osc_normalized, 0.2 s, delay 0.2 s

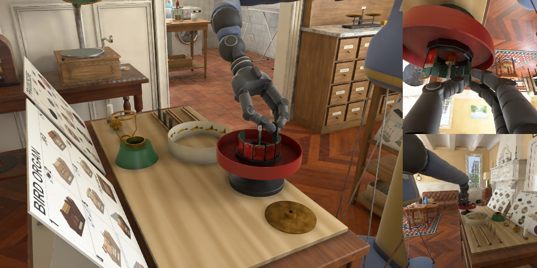R 640 52 157, -10 80 -59, -99 -12 1, 0, tips 0 -10 176, 15 10 178, -15 9 178. Camera 1069 731 493, -30 -86 -42, -94 33 0

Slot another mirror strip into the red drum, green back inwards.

[-0.003, 0.006, -0.033, 0.000, -0.020, 0.035, 1.00, 0.000, 0.000, 0.000, 0.000, 0.000, 0.000, 0.000, 0.000, 0.000]
